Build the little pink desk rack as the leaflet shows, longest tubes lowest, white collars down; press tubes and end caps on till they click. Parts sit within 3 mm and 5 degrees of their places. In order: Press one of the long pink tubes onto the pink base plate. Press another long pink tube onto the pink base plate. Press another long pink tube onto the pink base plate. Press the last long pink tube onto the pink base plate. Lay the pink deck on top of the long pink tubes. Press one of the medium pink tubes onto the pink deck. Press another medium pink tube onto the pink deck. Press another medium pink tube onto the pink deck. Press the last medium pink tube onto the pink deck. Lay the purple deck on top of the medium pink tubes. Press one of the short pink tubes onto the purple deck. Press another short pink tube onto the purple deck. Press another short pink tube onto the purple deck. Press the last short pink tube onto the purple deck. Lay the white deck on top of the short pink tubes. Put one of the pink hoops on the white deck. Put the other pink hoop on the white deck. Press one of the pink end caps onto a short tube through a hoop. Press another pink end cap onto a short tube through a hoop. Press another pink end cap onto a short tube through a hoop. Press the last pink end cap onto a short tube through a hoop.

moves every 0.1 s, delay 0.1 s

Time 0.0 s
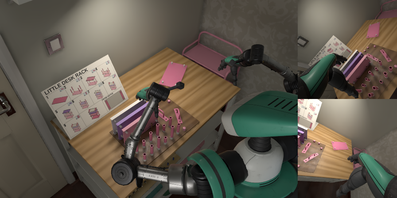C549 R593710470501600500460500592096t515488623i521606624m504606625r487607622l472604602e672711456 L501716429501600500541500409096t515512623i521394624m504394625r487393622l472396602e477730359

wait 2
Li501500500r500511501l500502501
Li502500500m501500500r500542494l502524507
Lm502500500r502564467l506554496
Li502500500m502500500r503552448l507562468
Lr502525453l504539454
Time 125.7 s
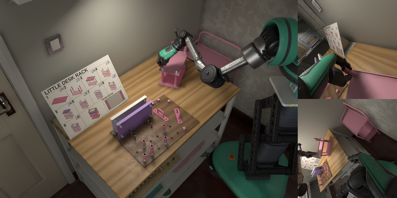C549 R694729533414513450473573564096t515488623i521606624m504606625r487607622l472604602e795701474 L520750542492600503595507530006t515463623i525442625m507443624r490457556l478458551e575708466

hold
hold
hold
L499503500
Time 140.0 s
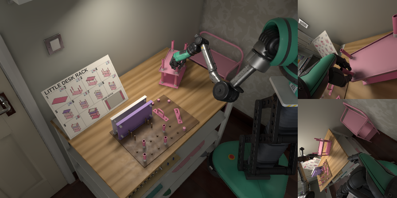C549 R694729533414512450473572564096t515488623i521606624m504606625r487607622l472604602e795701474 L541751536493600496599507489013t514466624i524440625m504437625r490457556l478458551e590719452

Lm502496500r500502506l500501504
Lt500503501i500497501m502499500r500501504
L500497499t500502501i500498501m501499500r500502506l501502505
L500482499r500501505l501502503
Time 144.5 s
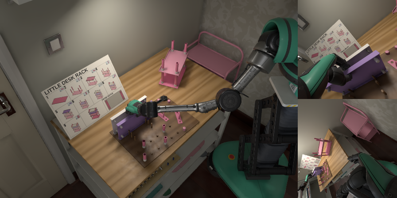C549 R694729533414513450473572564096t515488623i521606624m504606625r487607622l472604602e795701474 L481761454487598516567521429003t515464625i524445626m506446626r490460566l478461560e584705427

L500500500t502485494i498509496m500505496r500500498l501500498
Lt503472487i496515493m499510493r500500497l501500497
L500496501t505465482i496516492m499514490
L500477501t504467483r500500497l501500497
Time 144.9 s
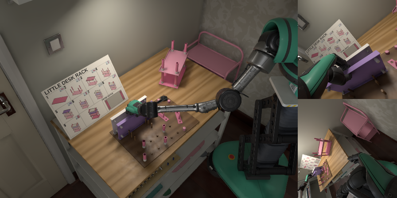C549 R694729533414513450473572564096t515488623i521606624m504606625r487607622l472604602e795701474 L481762454487598516567520429000t515462624i524447625m506448624r490460564l479461558e584705427

L500458501499501501500i495516493m500515492r500500497
L501451502495503504500m500514492l501500498
L503457503491505506500r500500497l500500498
L505466504487506509500
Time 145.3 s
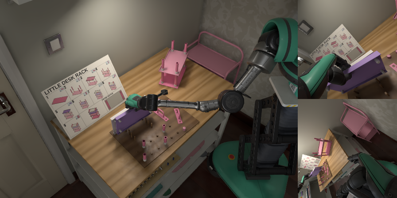C549 R694729533414513450473572564096t515488623i521606624m504606625r487607622l472604602e795701474 L481746454484598512565519426000t515461624i525448625m506447625r490460561l480461555e586701420

L507473506483507511500t505468483r500500497l500500498
L510479508482509513500
L512481509482509514500i494516492r500499498l500499498
L515484511483509514500e515504493
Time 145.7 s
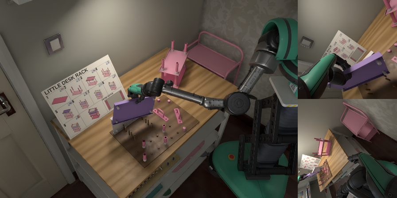C549 R694729533414513450473572564096t515488623i521606624m504606625r487607622l472604602e795701474 L484736456468594491554510416000t515461624i525448625m508447624r491460558l479461553e590698413

L517485513483509514500e516508496
L519489515483510514500t505468484r499499499l500499499e516507495
L521491517483510514500e516502491
L523492520484510515500
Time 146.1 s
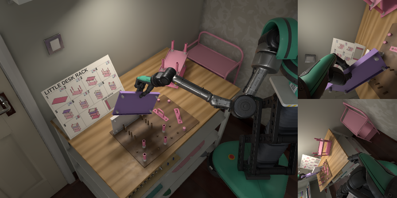C549 R694729533414512450473572564096t515488623i521606624m504606625r487607622l472604602e795701474 L490730461448582475541498409000t516461624i522447625m508448624r490459557l479459552e597700411

L525494522485511515500r500498499l500499499
L528497524485512514500
L529498526485512514500
L531499529486512514500
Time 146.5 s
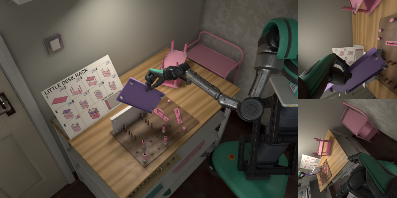C549 R694729533414513450473572564096t515488623i521606624m504606625r487607622l472604602e795701474 L500727470428562469528485405000t517461624i522447625m508448624r490457556l478458551e604702408

L532500532486513514500
L534501535486514514500
L535502537486515513500e508503500
L536503540487515512500e503503502
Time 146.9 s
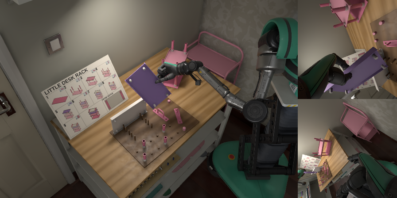C549 R694729533414513450473572564096t515488623i521606624m504606625r487607622l472604602e795701474 L512727483412540473515470406000t517461624i522447625m508448624r490457556l478458551e609704409

L536504542486515512500t502469484
L535504544486516511500
L535503546485516510500
L534503549485517508500e484511519
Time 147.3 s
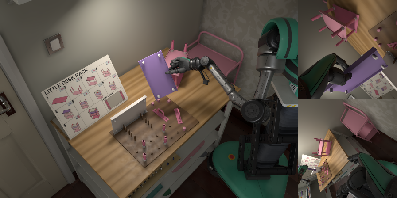C549 R694729533414512450473572564096t515488623i521606624m504606625r487607622l472604602e795701474 L526728502403521488501453412000t516461624i522447625m508448624r490457556l478458551e607707412

L533503550484517507500
L531502550484516506500
L529501550483515505500
L525500549482515504500
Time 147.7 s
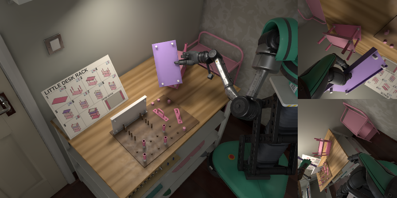C549 R694729533414513450473572564096t515488623i521606624m504606625r487607622l472604602e795701474 L540728523401510507488433427000t516461624i522447625m508448624r490457556l478458551e596711423

L522499548481515503500
L519498545480513503500
L516497542479512503500
L512497537478511503500
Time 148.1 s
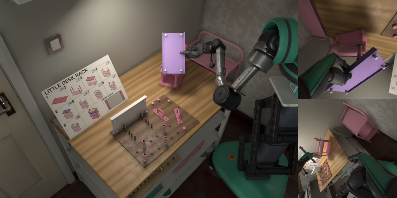C549 R694729533414513450473572564096t515488623i521606624m504606625r487607622l472604602e795701474 L548728543403509523480415451000t516461623i522447625m508448624r490457556l478458551e581710443

L509497532478510503500e482494549
L505497526478508504500t502469484i498516492m497515491
L503499521478507504500
L501503514479506505500
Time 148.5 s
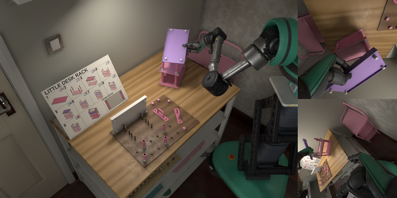C549 R694729533414513450473572564096t515488623i521606624m504606625r487607622l472604602e795701474 L551727556406513532481403483000t516460623i522447625m506448624r490457556l478458551e574707461

L501508508481505505500m500513493
L501511504488503503500
L501512501
L500509500500500500500
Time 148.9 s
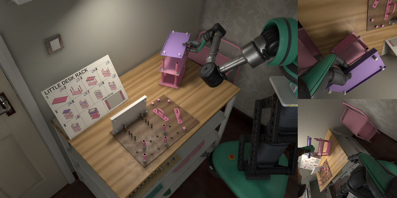C549 R694729533414513450473572564096t515488623i521606624m504606625r487607622l472604602e795701474 L552730559407515534486401506000t515460623i522447625m505447624r490457556l478458551e574706468

L500505499
Lt502470485m499514493
L501500500
Lm498515492
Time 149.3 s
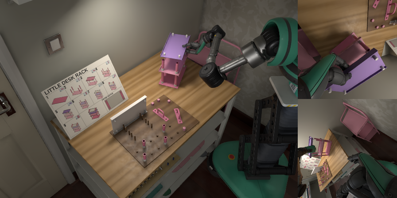C549 R694729533414513450473572564096t515488623i521606624m504606625r487607622l472604602e795701474 L552732559407515534486401505000t516460623i522447625m508447625r490457556l478458551e574706467

Li498516493m496517490
L500500499
L499503499500502501500i497514494m497516490
L498507498500503502500t503468484i494507497m499515491
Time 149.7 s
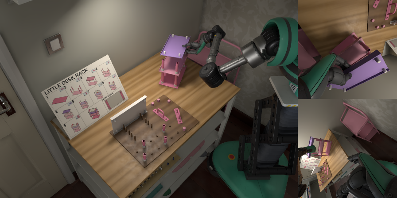C549 R694729533414512450473572564096t515488623i521606624m504606625r487607622l472604602e795701474 L552733559407515534486401505000t514461624i528450624m505447625r490457556l478458551e574706467

L497509497499504503500
L497510497499504502500i494509496m499516491
L498510499t503470485i495514494
L499510499
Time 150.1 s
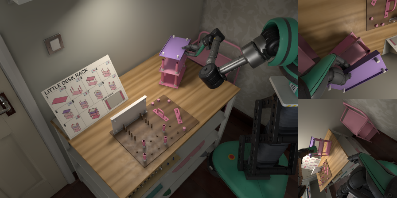C549 R694729533414513450473572564096t515488623i521606624m504606625r487607622l472604602e795701474 L551736558409513539489401507000t514460623i524446625m505446625r490457556l478458551e573706464

L501509500t504470485i496517493m501515492
L501509500
L500509500i494515494m501513493
L500510499t503467483i492511495
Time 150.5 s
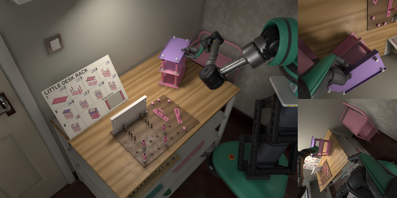C549 R694729533414512450473572564096t515488623i521606624m504606625r487607622l472604602e795701474 L551740558409513539489401506000t515462624i528449625m504449624r490457556l478458551e574706464

L500510499t504466483m502509495
L500511500i496512494m504508496
Lt506465483i497515493m502512493
hold
